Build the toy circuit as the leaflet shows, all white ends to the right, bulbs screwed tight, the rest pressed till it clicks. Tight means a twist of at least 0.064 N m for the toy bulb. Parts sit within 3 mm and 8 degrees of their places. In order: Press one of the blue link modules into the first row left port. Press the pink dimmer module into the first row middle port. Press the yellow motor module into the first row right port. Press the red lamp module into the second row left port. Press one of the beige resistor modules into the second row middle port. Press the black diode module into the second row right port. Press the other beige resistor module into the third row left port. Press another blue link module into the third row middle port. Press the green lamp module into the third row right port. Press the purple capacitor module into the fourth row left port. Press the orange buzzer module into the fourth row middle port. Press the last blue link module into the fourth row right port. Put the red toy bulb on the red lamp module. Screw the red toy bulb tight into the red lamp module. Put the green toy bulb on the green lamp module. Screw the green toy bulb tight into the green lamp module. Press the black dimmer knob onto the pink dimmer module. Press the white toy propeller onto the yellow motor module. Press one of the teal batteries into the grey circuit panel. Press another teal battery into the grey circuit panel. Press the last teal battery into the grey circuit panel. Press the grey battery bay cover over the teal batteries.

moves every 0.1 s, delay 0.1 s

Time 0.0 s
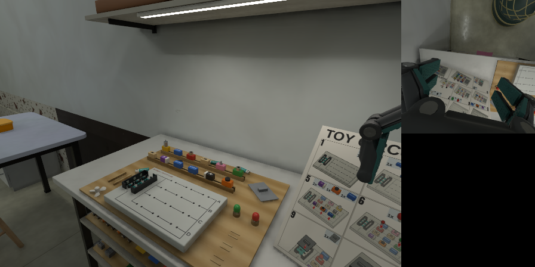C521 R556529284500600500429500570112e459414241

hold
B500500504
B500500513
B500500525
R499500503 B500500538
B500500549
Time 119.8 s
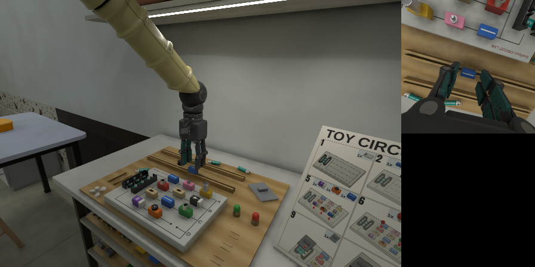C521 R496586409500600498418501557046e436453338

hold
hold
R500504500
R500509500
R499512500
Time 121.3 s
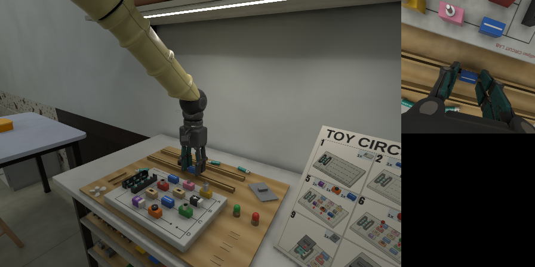C521 R496592410500600498418501557040e437457339

hold
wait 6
R499497500
R499494500
R500490500
R500486498
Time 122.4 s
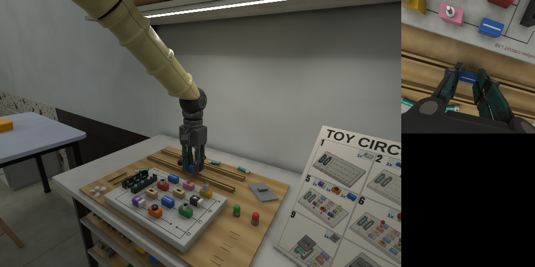C521 R496591410500600498418501557033e437456339

R498481493
R497477485
R494474470
R492475457e490462476
R490479450e491463473
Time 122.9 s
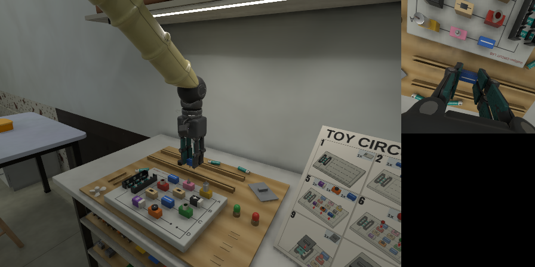C521 R495581402501600499418501557033e435445333

R489484449e493466473
R490489448e495469473
R491492447e497472473
R490497446e499476474
R490501446e501479476
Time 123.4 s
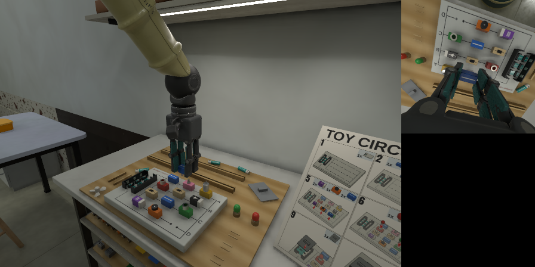C521 R491572374501600499418501557033e432426317

R490509448e506485480
R491517452e511491485
R493523465e514500494
R496524480e514506501
R498519491e510508505
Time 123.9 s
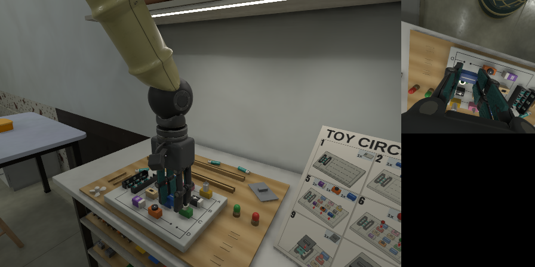C521 R487579348500600499418501557033e437419307

R499512497e507506504
R499505499e504503502
R499502499e501501501
hold
hold
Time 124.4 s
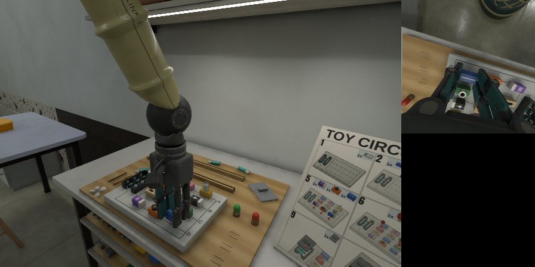C521 R487585346500600499418501557033e441422309

hold
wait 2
R500501500
R500503501
R500504501
R500504500
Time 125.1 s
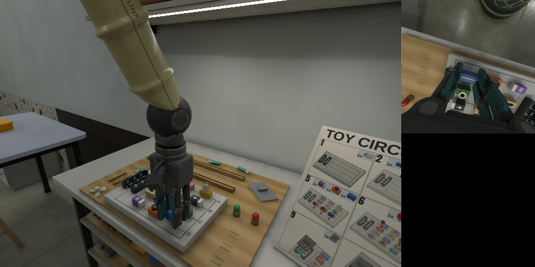C521 R487586346500600498418501557033e441423310

R500505500
R500507500
R499509500
R499510500
R500509500
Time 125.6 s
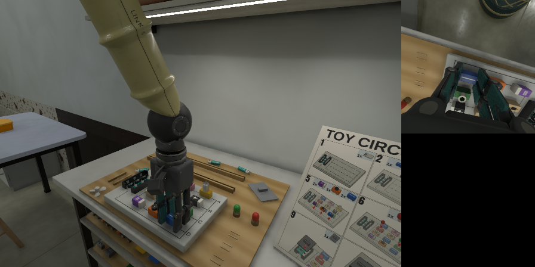C521 R487589346500600498418501557033e443425311

R500508500
hold
hold
R500504500
R500502500
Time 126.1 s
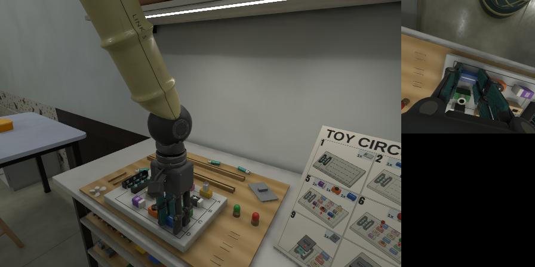C521 R487590346500600499418501557033e444425312

R500500500
R500499500
R500498500
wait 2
R500499500500500500515
R500500500500500500513
hold
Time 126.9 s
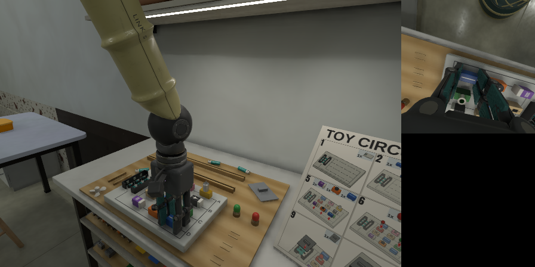C521 R487590346500600499418501557035e444425311

hold
hold
hold
R499498500
R499494500
R499489500
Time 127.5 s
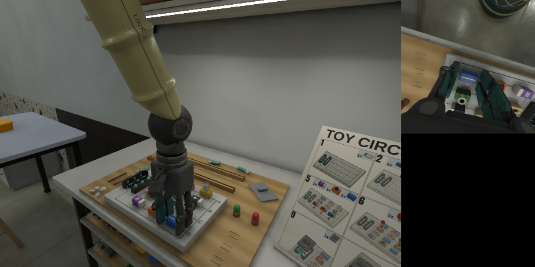C521 R487590346500600499418501557046e444425311

R500484500
R502477500
R506471500500500499494
R519468502500501499500e490488489
R533470504500502500500e501494492
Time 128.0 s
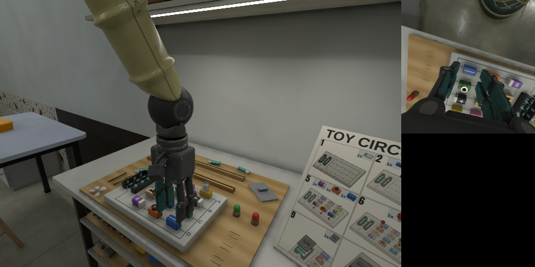C521 R488579346501600499418501557046e439419306

R545484505500503501500e516505498
R552500506500504500500e527515505
R553512506500504500500
R551517506500504499500
R549521506500504499500
